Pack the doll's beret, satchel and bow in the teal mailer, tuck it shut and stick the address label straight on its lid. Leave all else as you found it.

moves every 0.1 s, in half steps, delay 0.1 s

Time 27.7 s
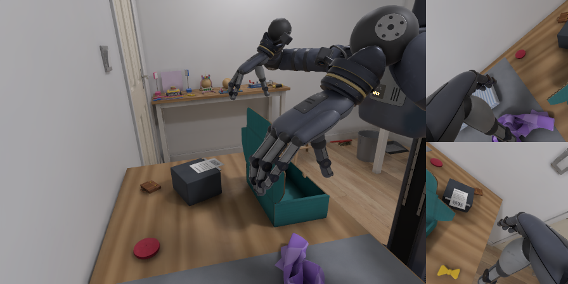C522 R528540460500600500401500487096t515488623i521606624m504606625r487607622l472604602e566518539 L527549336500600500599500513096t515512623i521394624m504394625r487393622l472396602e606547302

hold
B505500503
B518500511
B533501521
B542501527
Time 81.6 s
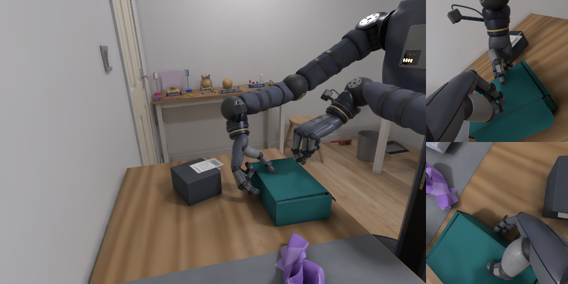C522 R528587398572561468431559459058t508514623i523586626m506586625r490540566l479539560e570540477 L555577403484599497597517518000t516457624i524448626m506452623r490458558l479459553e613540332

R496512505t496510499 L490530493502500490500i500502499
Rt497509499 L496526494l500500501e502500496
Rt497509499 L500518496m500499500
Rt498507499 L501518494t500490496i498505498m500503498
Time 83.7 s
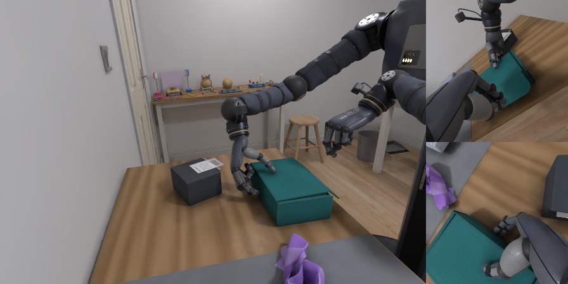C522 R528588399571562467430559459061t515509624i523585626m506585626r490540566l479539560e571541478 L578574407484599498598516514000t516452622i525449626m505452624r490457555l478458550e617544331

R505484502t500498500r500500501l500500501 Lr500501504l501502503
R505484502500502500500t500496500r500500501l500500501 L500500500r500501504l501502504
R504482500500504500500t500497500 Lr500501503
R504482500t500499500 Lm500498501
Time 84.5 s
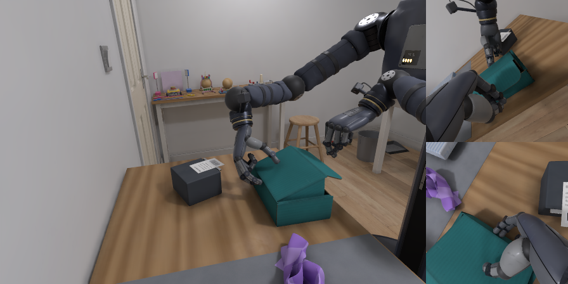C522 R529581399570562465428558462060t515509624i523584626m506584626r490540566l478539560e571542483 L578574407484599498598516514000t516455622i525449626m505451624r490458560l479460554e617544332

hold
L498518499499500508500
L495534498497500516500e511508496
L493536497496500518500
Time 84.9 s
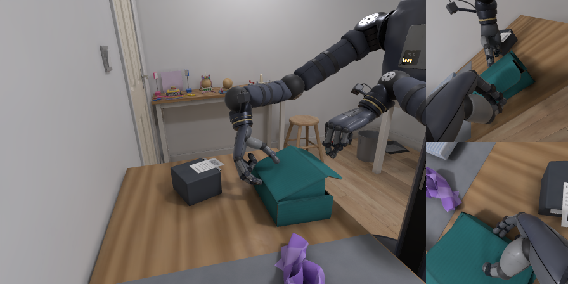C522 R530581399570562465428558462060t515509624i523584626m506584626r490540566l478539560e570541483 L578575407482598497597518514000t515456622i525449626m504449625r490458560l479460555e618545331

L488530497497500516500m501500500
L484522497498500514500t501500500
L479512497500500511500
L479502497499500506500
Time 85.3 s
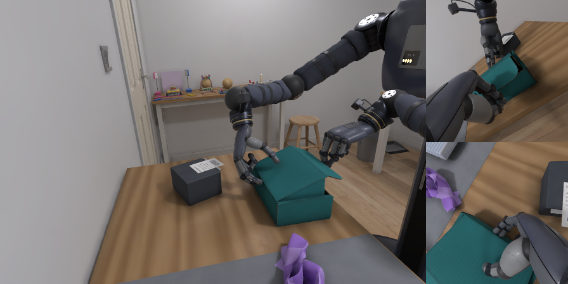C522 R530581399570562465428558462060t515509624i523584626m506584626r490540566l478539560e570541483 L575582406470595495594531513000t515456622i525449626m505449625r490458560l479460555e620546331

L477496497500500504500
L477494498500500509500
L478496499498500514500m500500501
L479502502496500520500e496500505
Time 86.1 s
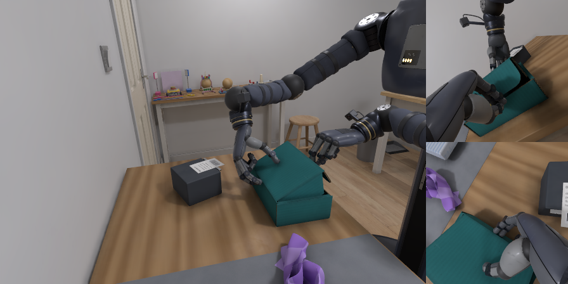C522 R529581399570562465428558462061t515509624i523584626m506585625r490540566l478539560e570541483 L565582406449586493585551512000t515457623i525449626m505450624r490458560l479460555e620547332

L479498497497500516500
R502504501 L479498497498500514500
R502508501m500497500 L481498498500500511500
R502512501t499500500 L490498498499500506500
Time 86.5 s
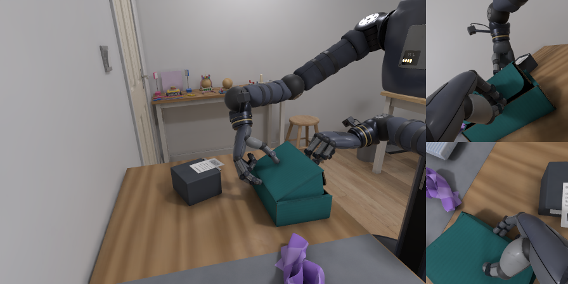C522 R529581399570562465428558462061t516509624i523584625m506585625r490540566l478539560e570541483 L560581405438578491577563511000t515457623i524451625m505450624r490458560l479460555e620548333

R503514499 L496500498498500504500
R503518499t497502500 L498502499499500502500
R504520500
R504518500 L500500500499500502500
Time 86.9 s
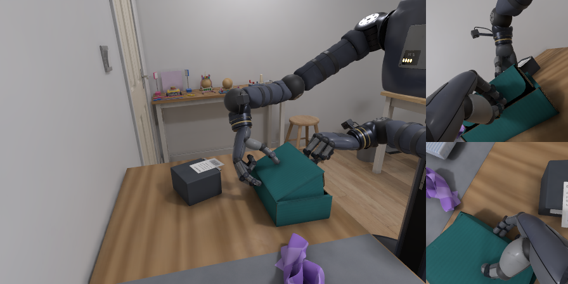C522 R529582399570562464429559462063t517506624i523584626m507584625r490540566l478539560e570541482 L559581405435576491575566511000t515457623i524450626m505451624r490458560l479460555e620548333

R504518500t498509500i500497500m500497500r500500499l501500499 L500500500i499501499
R504518500t498511500r500500497l501500498 L500500500501500503500
R504518500l501500497 L499500497
Rr500500497 L499502497
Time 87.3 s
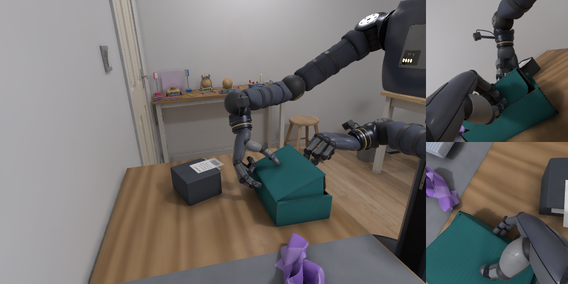C522 R529584399570562464428558462064t518504624i523582626m507584625r490540565l479539559e571541482 L560581406434574491573567510000t515457623i524450625m505451624r490458560l479460555e620549333

Ri500499500r500501498l500501498
R504512500r500501498
Rr500501498l500501498
hold
R504514500t497509500i500501500m499499500r500500501l500500501 L501500498m500497501
R504516500t497505500i500503500m499501501l500499503 L504500500500498500500i500502500
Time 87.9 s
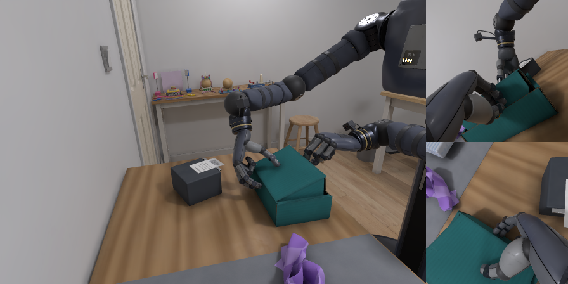C522 R529584399570562464428558462063t518505624i523582625m507583625r490541561l479540555e571542482 L560581406433574491573567510000t515457623i524449625m505451624r490458560l479460555e620549333

R504518500t497502500i500504500m499503501r500500504l500498503 L511500500e497500501
R504516500l501499503 L516498498499500497500
R502512501t496503500i500502500l500500502 L517494497500500491500i499502499
R502510501t496504500m500501500r500500502 L516490498503500484500m500501500
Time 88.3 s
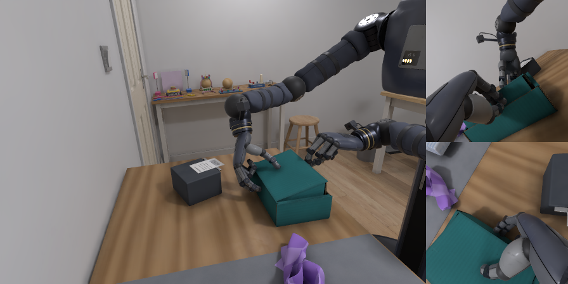C522 R529586399570562465429559462067t518504624i523585625m506586625r490541564l479539558e571542482 L562581405434574490573567511000t515457623i525450626m505448625r490458560l479460555e620549333

R502510501t495505500l500500501 L510484498504500480500
R502512501t495506500r500499502 L502478496504500476500
Rt496505500 L496472494504500471500
R501512503t498509500i500497500m500497500r500500501l500500499 L492468494503500469500e480468491
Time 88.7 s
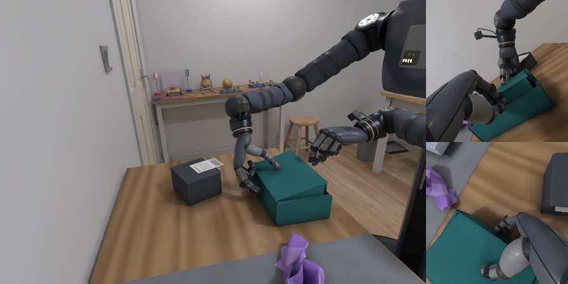C522 R529587399570562465429559462068t517504624i524586625m506587625r490540565l478539560e571542481 L565578405445583492582555512000t515457623i524450625m505449625r490458560l479460555e620547331

R501514503t498513500i500495500m500494499r500501498l501500497 L484472493503500469500e476466494
Rt498517500i500494500m500493499r500500497 L475480493504500471500e481472494
Rt498509500i500499500m500497500r499500497l501501497 L468488493504500471500m501501499e485476495
Rt498508500i500497500m500496500r499500497l501500497 L465496491505500474500e486476498
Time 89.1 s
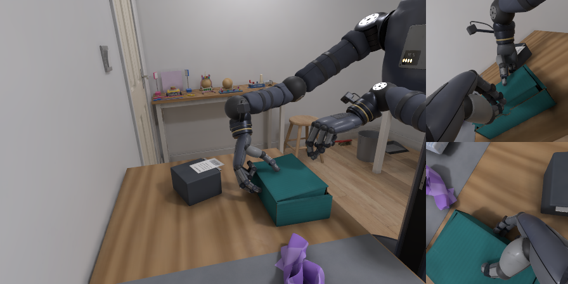C522 R529587399570562465429559462059t517509625i524582625m506584625r491540562l479539557e571543481 L563572403466594495593534514000t515457623i524450625m505449625r490458560l479460555e616540329

R504508502t498505500i500499500m500497500l500500498 L467508490503500477500
Rt498504500m500498500r500501498l500501498 L472522490502500481500
Rt498503500r500501500l500501499 L481528494502500486500
Rt498502500i500501500r500501501l500501501 L489530495502500490500
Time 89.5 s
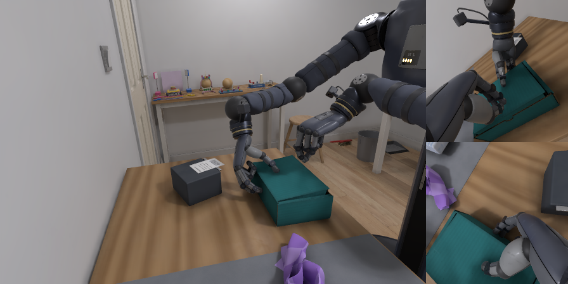C522 R529588399570562464428558462057t518510625i524581626m507583625r490540559l479539555e571543481 L556574401484599497598517514000t515457623i524450625m506449625r490458560l479460555e614537329

Rm500500501r500500503l500500502 L496528494502500495500
Rt497502500 L501526494502500496500
Rt497501500i500501500r500500502l501499502 L501522494
Rt499501500r500500502 L500520496
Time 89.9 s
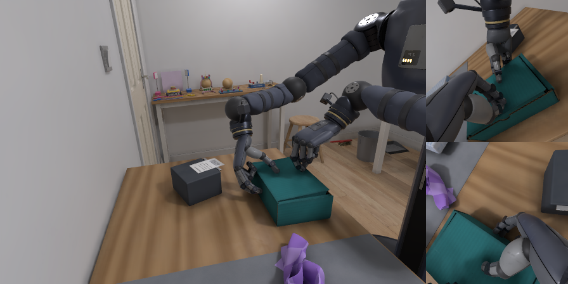C522 R529588399570562465429559462058t517510625i524582626m507583626r490541561l478540556e571543482 L555580400489599499598511515000t515457623i524449625m506449625r490458560l479460555e615538329

Rt499500500 L500514496t501492497i498506498m499505498
Rt500497500i500504500m499503500r500500502l500500502 L501510494t502483493i497510496m499509496r500500499
Rm499504500r500500503 Lt503480491i497510495m499509495r500499497l500499498
Rl500500502
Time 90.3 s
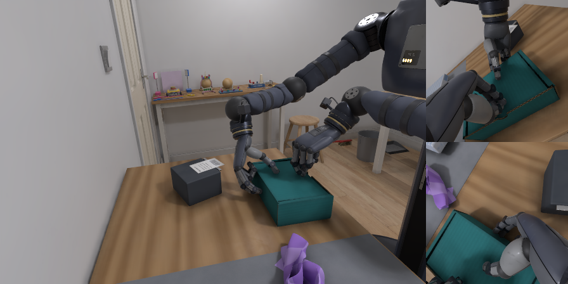C522 R529588399570562465428558462059t515510625i524583626m507584626r490541562l479539558e571543482 L555583400489599499598511515000t515455622i524451625m505451624r490458560l479460554e616539329

Rr500500504 L501506498t503483492r500499497l500499498
Rr500500505 Lm501507496l500500498
R497500501499500502500 L500500500t502486494i496509497l500500499
R480484506502498516500r499500505 L496476498t502487495i496508497m501505497r500500499
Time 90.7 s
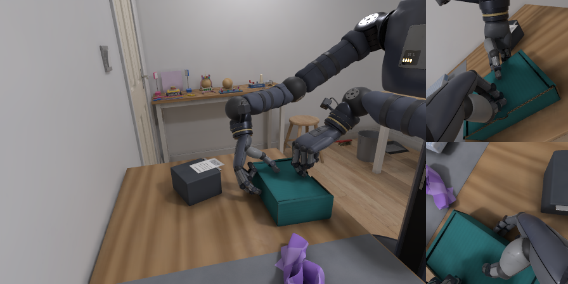C522 R529588399570563465428558462064t515507625i524586626m506587626r490540564l479539559e571543482 L555583399489599499598511515000t515452621i525451625m504452624r490457557l478459552e616540328

R459466513503498532500t500503500i500496500m500496500r499500502 L492448492t501495498i498505498m500502499r500499498l500499498e485472494
R455458522502498549500t500510500i500488500m500488500r500500499 L492430474t499503501i499502499m500498501e493458477
R465466530501500562500t500510500m500488500 L496428455r500500501l501500501e508456462
R476474535498502565500t500510500i500488500m501487500 L503436429r500501503l501501503e531456446
